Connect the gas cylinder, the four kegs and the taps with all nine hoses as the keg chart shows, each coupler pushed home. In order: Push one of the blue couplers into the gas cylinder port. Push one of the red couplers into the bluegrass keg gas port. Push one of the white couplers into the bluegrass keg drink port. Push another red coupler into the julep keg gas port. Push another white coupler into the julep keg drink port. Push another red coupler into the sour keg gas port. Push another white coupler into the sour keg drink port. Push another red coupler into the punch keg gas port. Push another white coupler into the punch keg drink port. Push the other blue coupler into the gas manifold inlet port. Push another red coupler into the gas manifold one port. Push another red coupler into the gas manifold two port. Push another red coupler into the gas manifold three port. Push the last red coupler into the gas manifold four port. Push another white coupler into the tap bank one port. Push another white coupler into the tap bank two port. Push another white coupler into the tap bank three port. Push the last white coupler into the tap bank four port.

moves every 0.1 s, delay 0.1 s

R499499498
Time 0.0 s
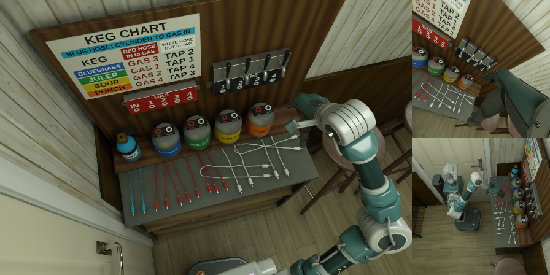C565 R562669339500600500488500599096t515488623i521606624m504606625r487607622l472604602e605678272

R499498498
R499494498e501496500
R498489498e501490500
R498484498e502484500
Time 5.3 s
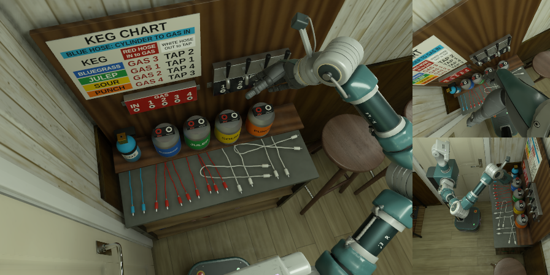C565 R528651355417554488531563571096t515488623i521606624m504606625r487607622l472604602e613649292

R482532498474523521500e509531508
R484532497472523520500e509532507
R485531495470523519500e509531505
R488531494469523518500e509531503
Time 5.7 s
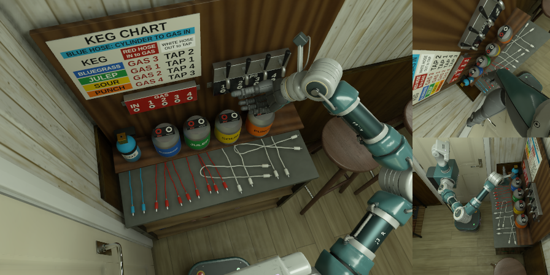C565 R521663355403525503524592531096t515488623i521606624m504606625r487607622l472604602e617661295

R490531492468523517500e510531500
R492530490467523516500e510530498
R493529488466522515500e509528497
R494528486466521514500e510528495
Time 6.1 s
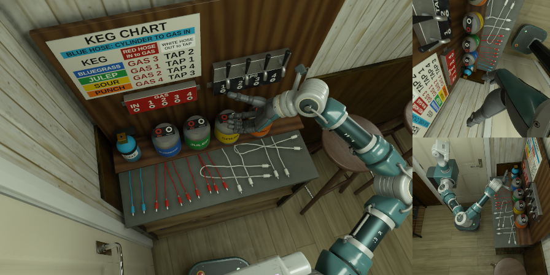C565 R518675353404508528503598481096t515488623i521606624m504606625r487607622l472604602e621673294

R495527485466520512500e510528494
R497526484466518511500e509525493
R497525483467517510500e509522492
R498523482468516509500
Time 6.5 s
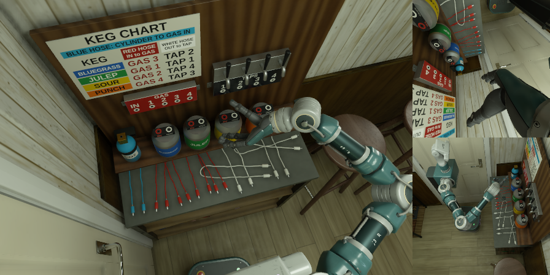C565 R517686348414510549476577441096t515488623i521606624m504606625r487607622l472604602e624683291

R498520481469515508500e507519491
R498518481470514507500e507519491
R498517482472513507500e506517491
R498515483474511506500e506514491
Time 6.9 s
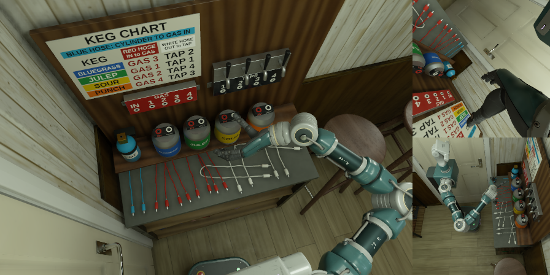C565 R517695340424526560452539422096t515488623i521606624m504606625r487607622l472604602e627689288

R499513483476509505500e506512491
R499511484479508504500e506510491
R499509486482508503500e505508492
R498507487484506503500e503507494
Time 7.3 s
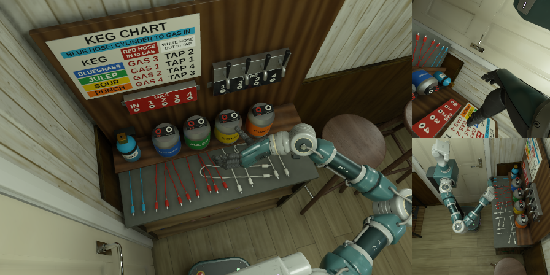C565 R517700335429539559441513420096t515488623i521606624m504606625r487607622l472604602e629693284

R498505489487505502500e504505494
R498504491490503502500e503505495
R499503493493502501500e502504496
R499502496495502501500
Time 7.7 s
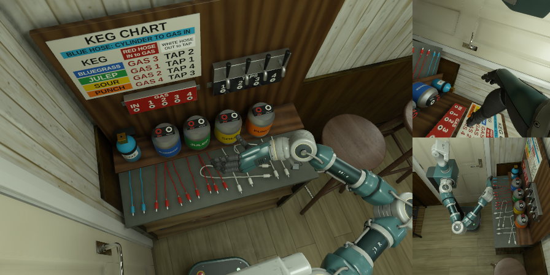C565 R517702332430544556438501422096t515488623i521606624m504606625r487607622l472604602e630695283

hold
R499500498500500500500
hold
hold
hold
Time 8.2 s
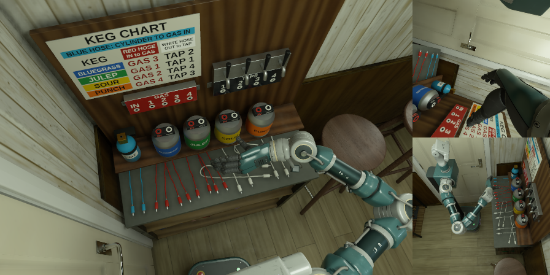C565 R517703331431545556437499422096t515488623i521606624m504606625r487607622l472604602e630695283

R498499499
hold
Ri501500500r500494501l500499501
Ri502500500m501500500r500467498l502482507
Rm502500500r502438474l505451500
